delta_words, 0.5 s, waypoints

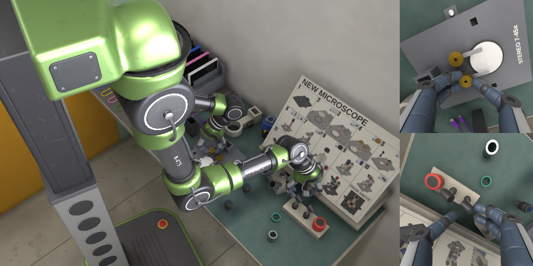R 333 1147 665, 0 100 0, -98 0 18, 30, tips 0 -24 146, 12 23 147, -12 23 146. L 40 1222 900, 0 100 0, -97 0 -23, 16, tips 0 18 144, 12 -15 146, -12 -15 146. Base. Camera 1991, 0 78 63, 100 0 0

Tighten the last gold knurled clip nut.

R right 0 close 1t500500500i500501500m500500500 L up 1 ccw 16 open 2t500500500i500499499m500499499 B500500500
